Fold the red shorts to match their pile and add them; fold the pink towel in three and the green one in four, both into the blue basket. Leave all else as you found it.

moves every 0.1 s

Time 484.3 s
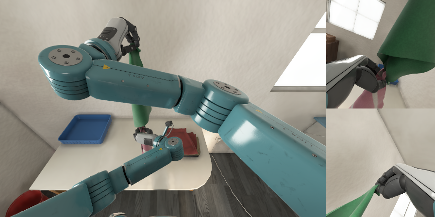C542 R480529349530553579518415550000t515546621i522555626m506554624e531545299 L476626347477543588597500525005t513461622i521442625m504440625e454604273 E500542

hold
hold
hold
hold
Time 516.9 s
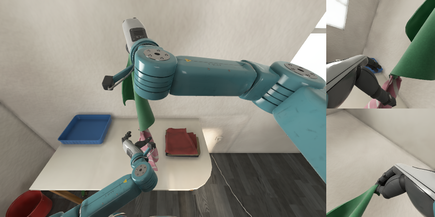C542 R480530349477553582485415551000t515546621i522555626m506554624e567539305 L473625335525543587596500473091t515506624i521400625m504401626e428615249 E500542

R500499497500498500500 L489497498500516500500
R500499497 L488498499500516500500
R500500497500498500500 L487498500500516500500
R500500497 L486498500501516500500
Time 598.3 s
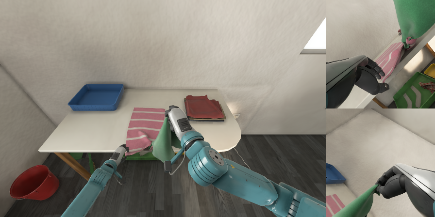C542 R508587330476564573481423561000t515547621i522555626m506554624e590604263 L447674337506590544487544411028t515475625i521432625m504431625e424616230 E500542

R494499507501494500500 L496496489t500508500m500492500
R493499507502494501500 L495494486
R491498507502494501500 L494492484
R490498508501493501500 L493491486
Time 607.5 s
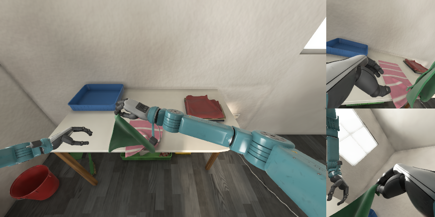C542 R459588337423557529446418520000t515547621i521555626m506554624e575581292 L409631337586550512514500401040t515481625i521426625m504426625e373561255 E500542

hold
hold
hold
hold
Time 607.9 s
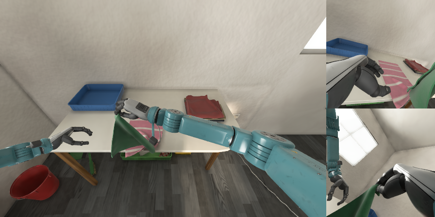C542 R459588337423557529446418520000t515547621i521555626m506554624e575581292 L409631337586550512514500401040t515481625i521426625m504426625e373561255 E500542

hold
hold
hold
hold
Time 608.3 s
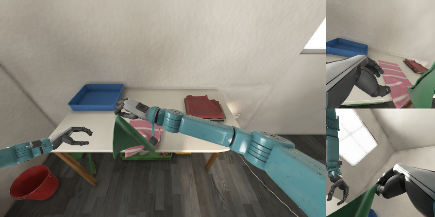C542 R459588337423557529446418520000t515547621i521555626m506554624e575581292 L409631337586550512514500401040t515481625i521426625m504426625e373561255 E500542

hold
hold
hold
hold
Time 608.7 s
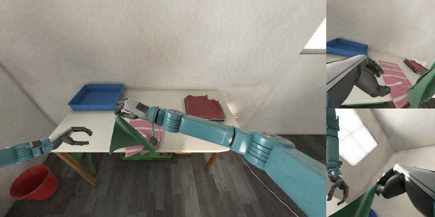C542 R459588337423557529446418520000t515547621i521555626m506554624e575581292 L409631337586550512514500401040t515481625i521426625m504426625e373561255 E500542

hold
hold
hold
hold
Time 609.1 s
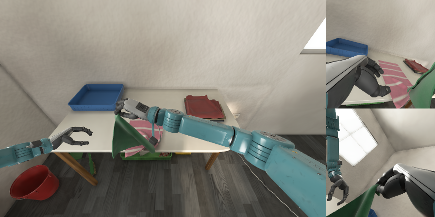C542 R459588337423557529446418520000t515547621i521555626m506554624e575581292 L409631337586550512514500401040t515481625i521426625m504426625e373561255 E500542

hold
L504502488500495499500
L507504476501491498500
R500500499 L508505470501489498500
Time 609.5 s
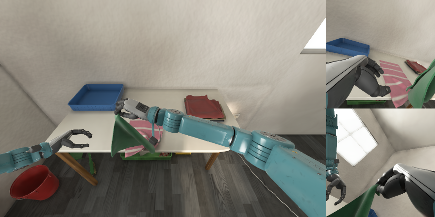C542 R459588337423557529446418520000t515547621i521555626m506554624e575581292 L410631332585549518520500402040t515481625i521426625m504426625e371560249 E500542

L509505472501489498500
L510505473501489498500
L511505474501489498500t500501499i500499500
L511505476501488498500
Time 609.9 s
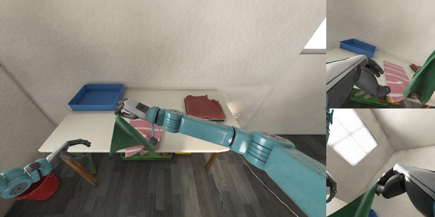C542 R459589337423557529446418520000t515547621i521555626m506554624e575582292 L413633323583547530534501406040t515481625i521426625m504426625e369559240 E500542

L510505478501488498500
L511505480501489498500
L511504483501489498500m500499500
L512504485501489498500
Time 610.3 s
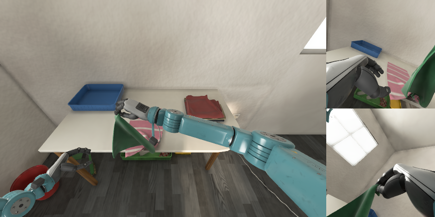C542 R459589337423557529446418520000t515547621i521555626m506554624e575582292 L418635314577543547551501414042t515482624i521425625m504425625e368559237 E500542

L512505487501488498500
L513505490501488498500
L513504493501489498500
L514503495501489499500
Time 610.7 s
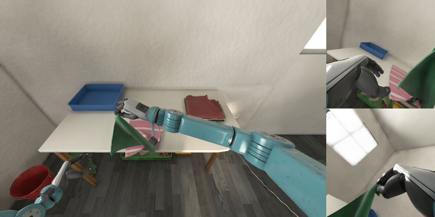C542 R459589337423557529446418520000t515547621i521555626m506554624e575582292 L423637310569541560565500424042t515482624i521425625m504425625e370565237 E500542

L514503497501489499500e507518507
L514504498501489499500
L515504498501489499500
L516504497501489499500
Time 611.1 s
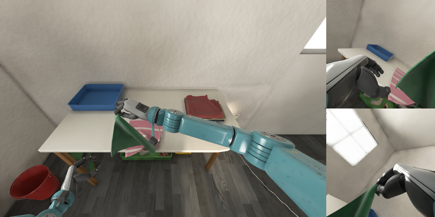C542 R459588337423557529446418520000t515547621i521555626m506554624e575582292 L429638309559539571577500436042t515482624i521425625m504425625e373573240 E500542

L516503498501489499500
L516503498501489499500
L517503499502489499500
L517502499502489499500
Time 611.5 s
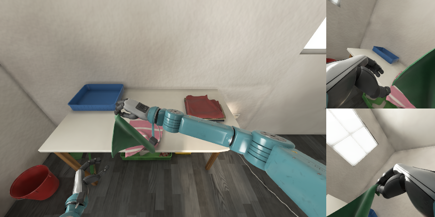C542 R459588337423557529446418520000t515547621i521555626m506554624e575581292 L435639308547537580586500449042t515482624i521425625m504425625e379584241 E500542

L518502499501489499500
L518503499501489499500
L517503499502490499500
L511502499501493500500
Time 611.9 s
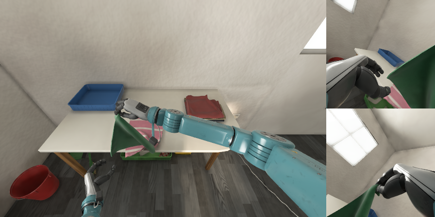C542 R459588337423557529446418520000t515547621i521555626m506554624e575581292 L442640308535534587593500463042t515482624i521425625m504425625e388595242 E500542

L504500500
hold
hold
hold
hold
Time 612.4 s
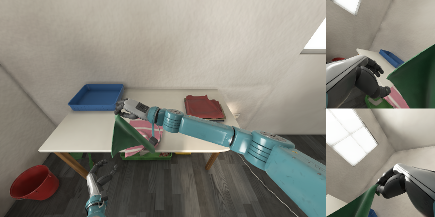C542 R459588337423557529446418520000t515547621i521555626m506554624e575581292 L443640308532534588594500466042t515482624i521425625m504425625e390596242 E500542

L498501506
L496502512e499496508
L495502515
L497501515
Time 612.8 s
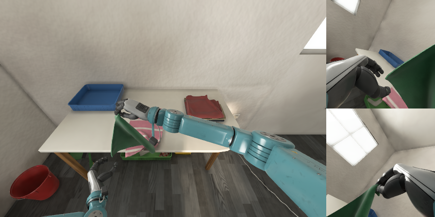C542 R459589337423557529446418520000t515547621i521555626m506554624e575582292 L442641312532534588594500466042t515482624i521425625m504425625e390595245 E500542

L499501515
L500501517
L500501518
L501501518
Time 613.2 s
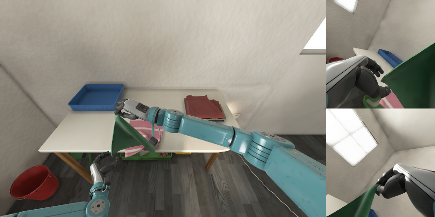C542 R459589337423557529446418520000t515547621i521555626m506554624e575582292 L441642319532534588594500466042t515482624i521425625m504425625e391596248 E500542

L501500514
L501500509
L501500505
hold
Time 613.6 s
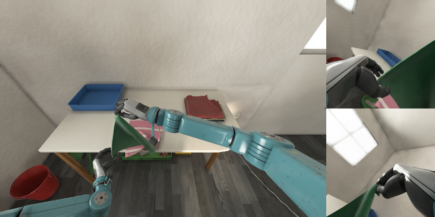C542 R459589337423557529446418520000t515547621i521555626m506554624e575582292 L442642324532534588594500466042t515482624i521425625m504425625e392596249 E500542

L500500500
Lt500498501i500502501m500503500
Lt501497500i500502500m500502500
Lt501487498i500509499m500505499
